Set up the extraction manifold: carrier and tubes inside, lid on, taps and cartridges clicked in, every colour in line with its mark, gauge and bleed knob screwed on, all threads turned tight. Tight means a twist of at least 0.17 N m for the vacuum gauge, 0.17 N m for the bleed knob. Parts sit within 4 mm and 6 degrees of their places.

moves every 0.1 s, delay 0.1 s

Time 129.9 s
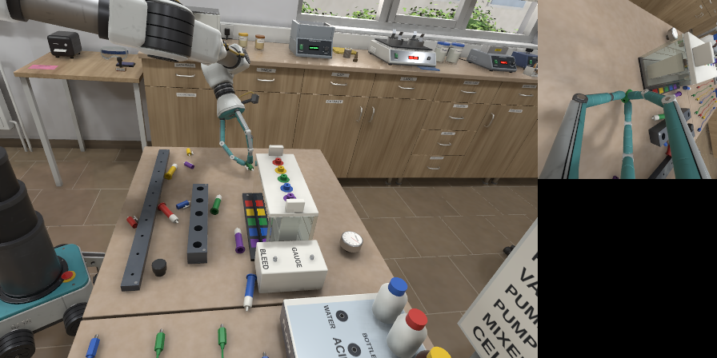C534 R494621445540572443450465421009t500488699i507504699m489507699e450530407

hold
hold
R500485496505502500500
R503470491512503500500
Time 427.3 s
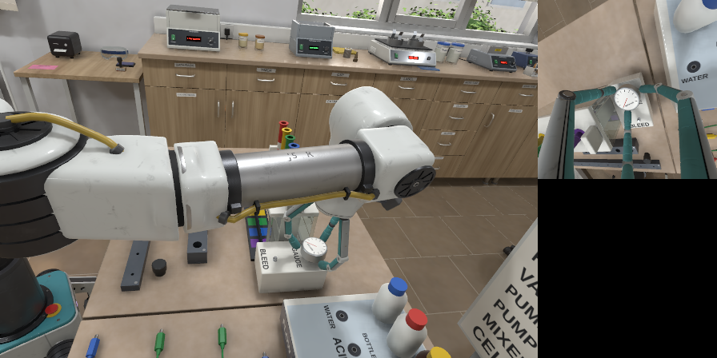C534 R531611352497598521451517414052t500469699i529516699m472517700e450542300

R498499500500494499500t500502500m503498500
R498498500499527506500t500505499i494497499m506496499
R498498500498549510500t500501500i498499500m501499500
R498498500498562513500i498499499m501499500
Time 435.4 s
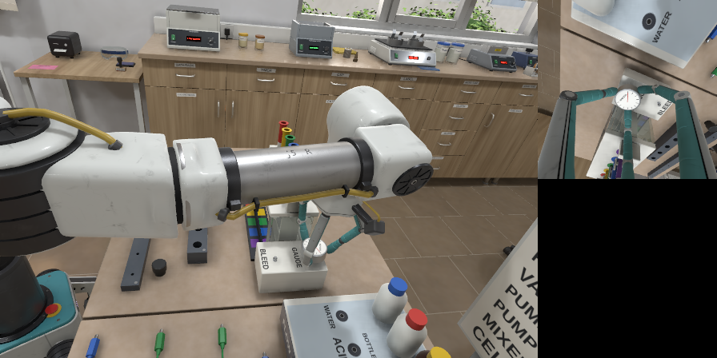C534 R531611352498598520400499498043t500473698i526513699m476515700e450542300

R498498500500504501500
R498498500500508502500i476496494m519482492
R498498500500511503500
R498498500500512503500
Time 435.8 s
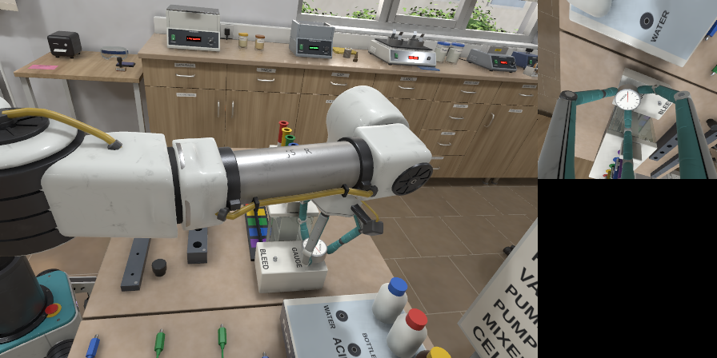C534 R531611352499598520400498504043t500473698i526513699m476515700e450542300

R498498501500510503500
R498498500500508502500t500512498i476497494m518481492
R498498500500497499500
hold
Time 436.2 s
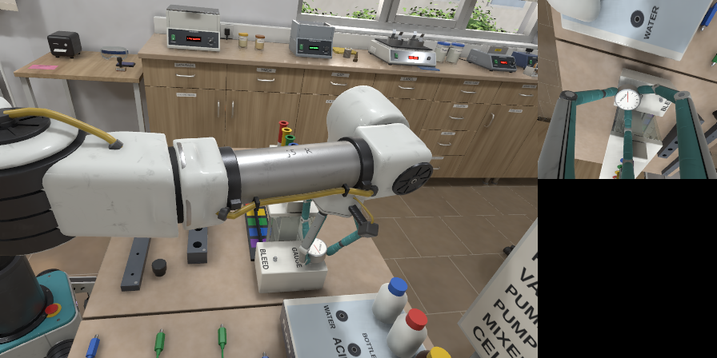C534 R531611352499598520401497511043t500473698i525514699m476515700e450542300

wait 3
Rt500506499i489498498m510490497
Rt500499500i500499500m501500500
Ri501500500m499500500
Rt500498500i501501500m499501500
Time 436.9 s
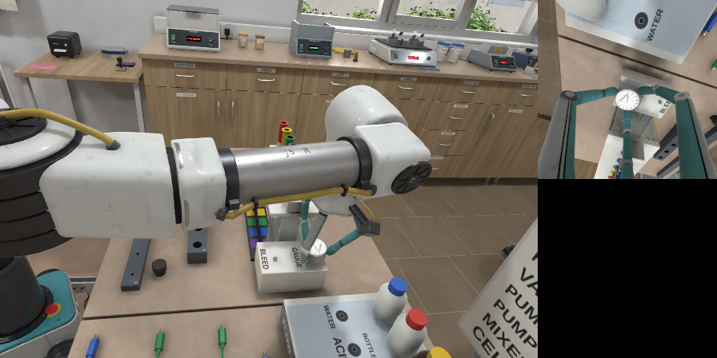C534 R531611352499598520400498507047t500471699i527515699m473516700e450542299

Rt500498500i501502500m498501500
Rt500497500i502502500m497501500
Rt500497500i503502500m496502499
Ri502501500m496502499
Rm495502500
Rm495502500
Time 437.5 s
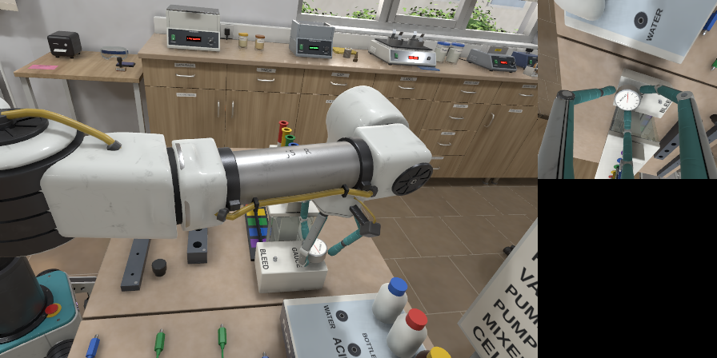C534 R531611352499598520400497507053t500468699i529517699m472517699e450542300

R498492500m495502500
R499483498m494502500
R498466496500495499500t500503501i497497500m503498500
R495447495499487497500m503498500
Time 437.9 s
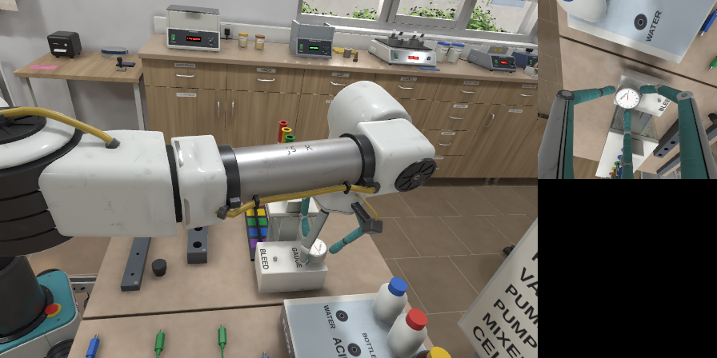C534 R531607351499598520400497506054t500468699i529517699m469518699e450541299

R485438496498475495500t500503501i496497500
R470439498497464493500t500504500i496498500m504498500
R452452499497457492500m504498500
R435468499497454492500t500502500i499500500m501499500
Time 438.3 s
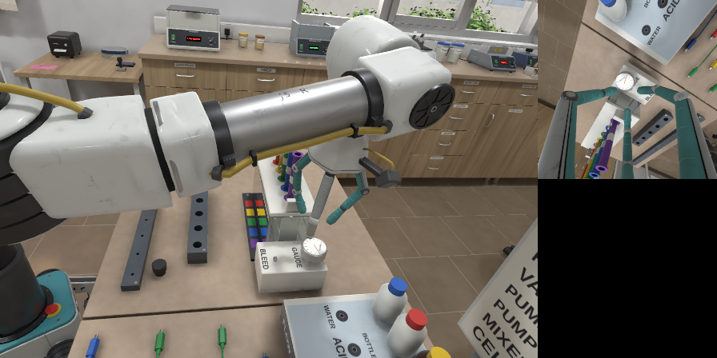C534 R523588350499598517405505471042t500473699i524514699m476514699e447536295

R423482499497454492500t500507498i492496498m507496498
R417491499497454493500t500501500i499500500m501499500
R414496500496455494500t500499501i501500501
R413499500496456496500t500496501
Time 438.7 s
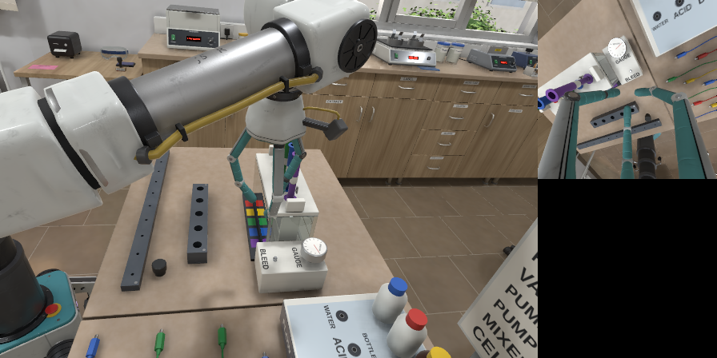C534 R498584350501599513433510426037t500475699i521513699m478513699e435537281

R414502501497455497500
R416506500497454497500
R423517500496452497500e469506476
R434531501496451498500e473507480
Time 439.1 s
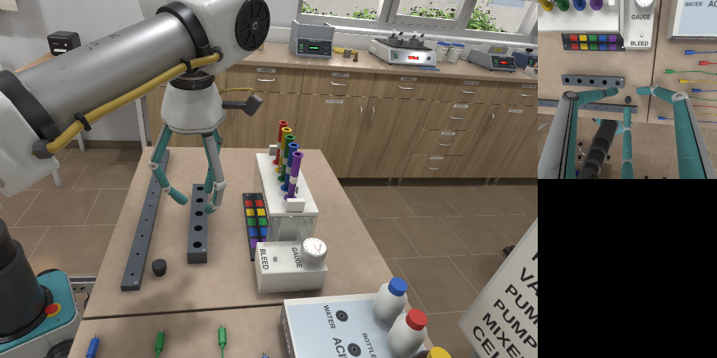C534 R471586350501600509480509402039t500474699i523513700m477513699e424539272

R451548502496451499500e479508485
R467563502496452499500
R480567501496457500500
R488561501497466500500
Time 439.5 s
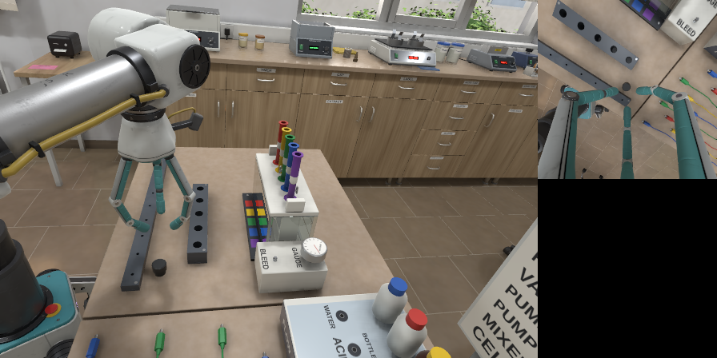C534 R458604350500600503534503406040t500474699i523513700m477513699e419540269

R493546500499477500500
R495529500
R497516500
R498507500
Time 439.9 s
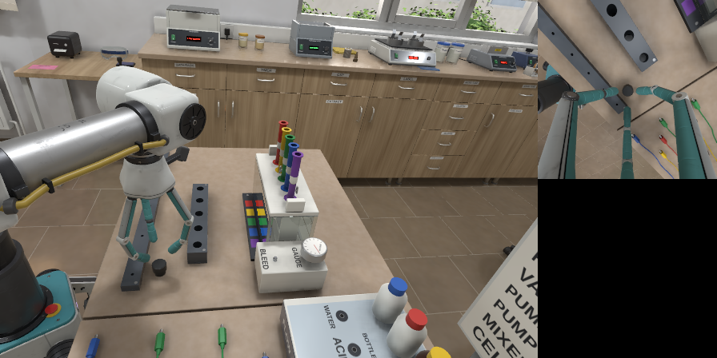C534 R456617350499600502552502415040t500474699i523513700m477513699e418540268

hold
R499500500
hold
hold
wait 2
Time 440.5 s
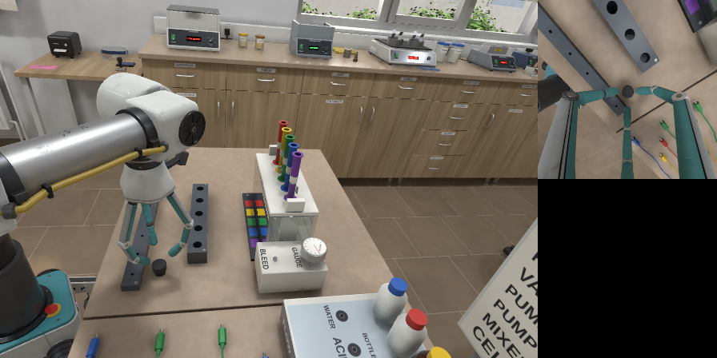C534 R456618350499600502552502415040t500474699i523513700m477513699e418540268

R499499500
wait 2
R499503500
R499508500
R499514500
R499518501
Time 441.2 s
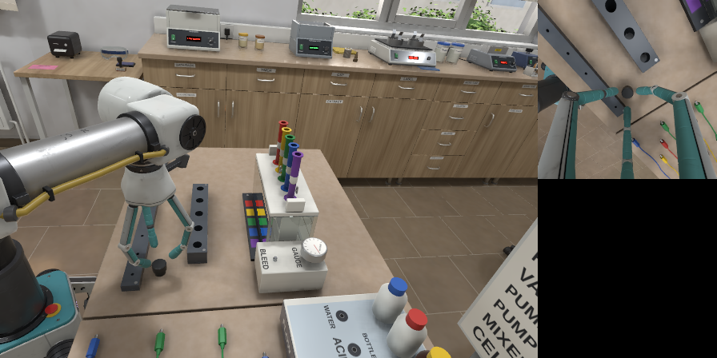C534 R456621350499600502552502415040t500474699i523513700m477513699e418540268

R498518501
R498516500
R498512500
R499508500
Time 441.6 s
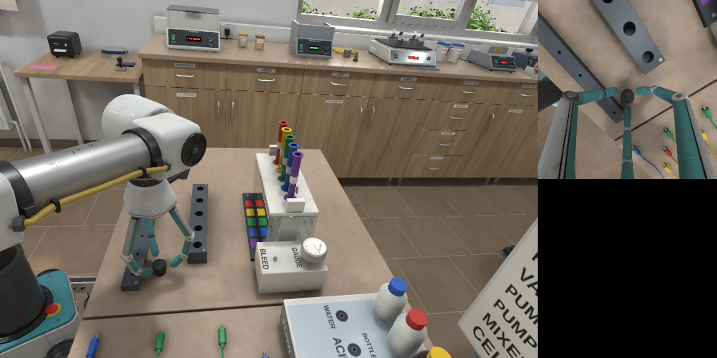C534 R456627350499600502552502415040t500474699i523513700m477513699e419540269

R499504501
hold
hold
Rt500503500i497499500m502499500
Rt500505500i495497500m504498500
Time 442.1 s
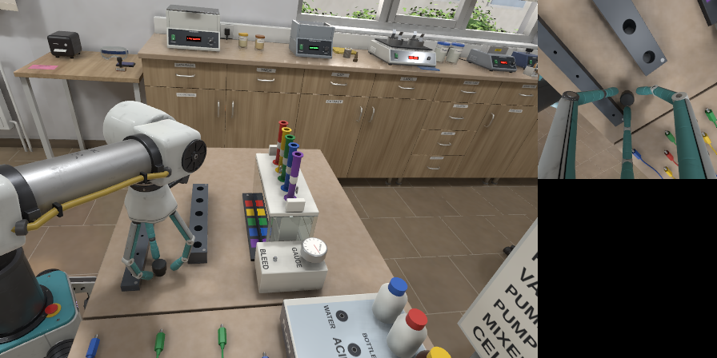C534 R456628350499600502552502415039t500474699i523513700m477513699e419540269

hold
Rt500505500i495497500m504498500
Rt500505500i496498500m504498500
hold
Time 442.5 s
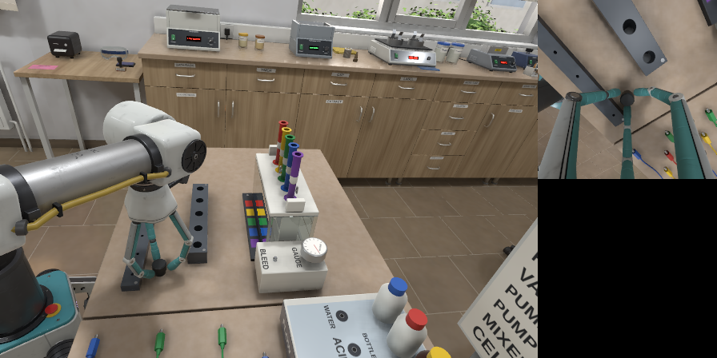C534 R456628350499600502552502415027t500480699i517509700m482510699e419540269

Rt500503499i495497498m504498499
Rt500510496i486492494m513492495
Rt500516494i478487491m521488492
Rt500517494i477487491m523487491
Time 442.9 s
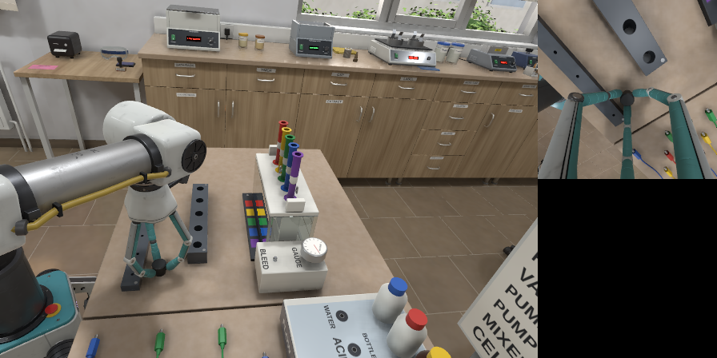C534 R456628350499600502552502415022t500483699i514508699m483509699e419540269

Ri477486490m523487490
hold
hold
R498496500
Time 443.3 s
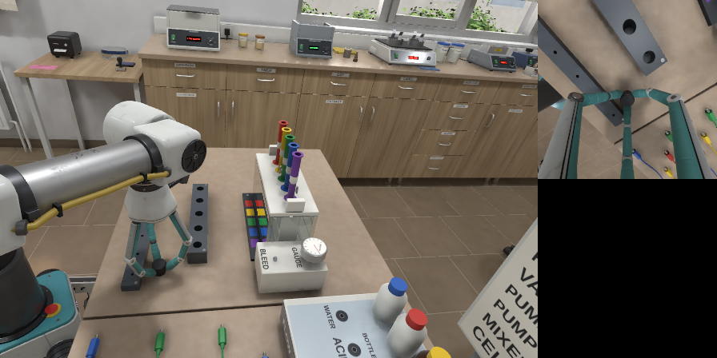C534 R456628350499600502552502415021t500483698i514508699m484509699e419540269

R498492500
R499483500
R499475500
R499474501
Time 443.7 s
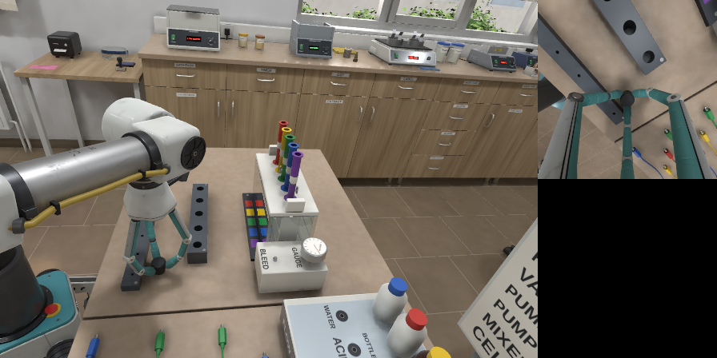C534 R456625350499600502552502415021t500483698i514508699m484509699e419540269

R498478500
R499485501
hold
hold
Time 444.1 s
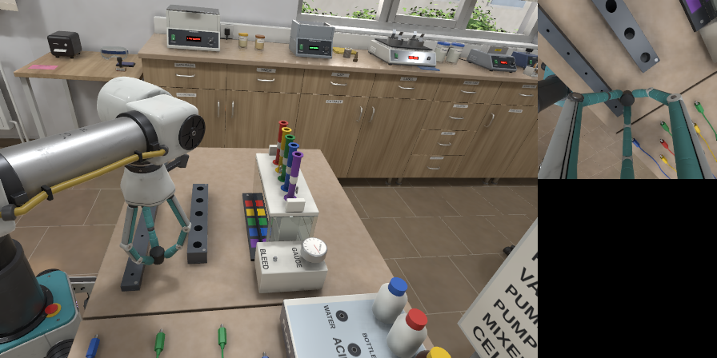C534 R456619350499600502552502415021t500483698i514508699m484509699e418540268

R499498500
hold
hold
R511495500499495500500
R525491501499490500500
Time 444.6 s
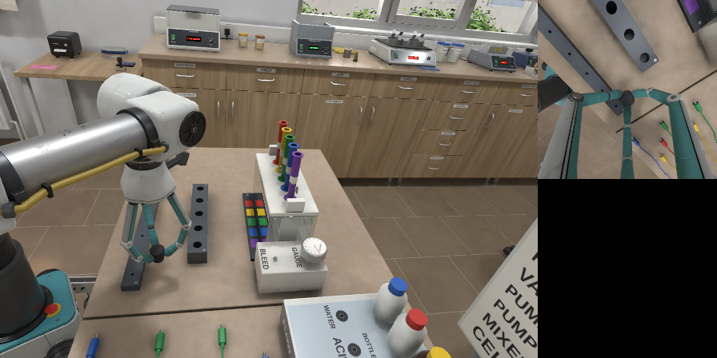C534 R456618350499600502552502415021t500483698i514508699m484509699e419540269

R546485501499482500500
R561480502499477499500
R570477501499473499500
R574476501499472499500
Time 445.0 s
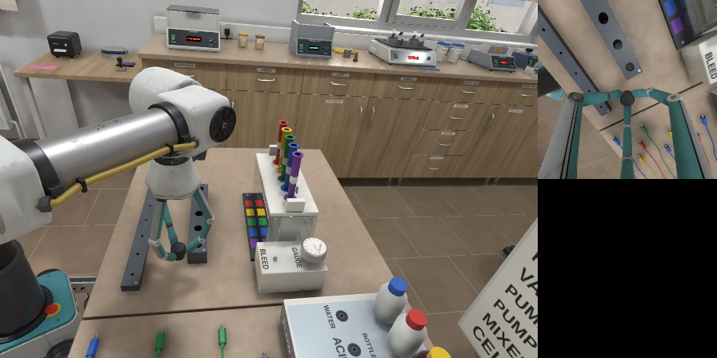C534 R472613350499600501569502427021t500483698i514508699m484509699e427540275

R575476501499471500500
R575477501499471499500
R571482502499472499500e535496537
R564488502499475499500e531494536
